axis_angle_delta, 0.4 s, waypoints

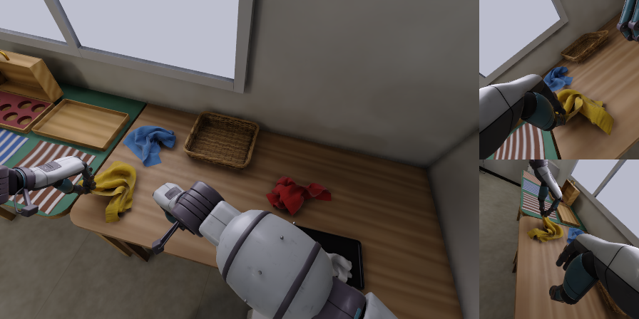R 604 50 123, 0 -1 -100, 37 93 -1, 50, tips 21 23 153, 30 93 155, 6 93 154. L 555 356 98, 9 1 -100, -99 -3 -9, 0, tips 22 -48 154, 31 -66 156, 6 -64 155. Base. Camera 440 -192 777, 54 22 -81, 46 -89 7

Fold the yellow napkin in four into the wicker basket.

right position: 0.0 0.0 0.0; gripper: 5.0; thumb: 0.0 0.0 0.0; index: 0.0 0.1 0.0; middle: 0.0 0.0 0.0
left position: -0.5 0.0 4.9; rotation: -0.04 -0.48 -0.88 9.8; thumb: 0.1 -1.8 -0.6; index: -0.2 1.3 -0.5; middle: 0.0 0.6 -0.3
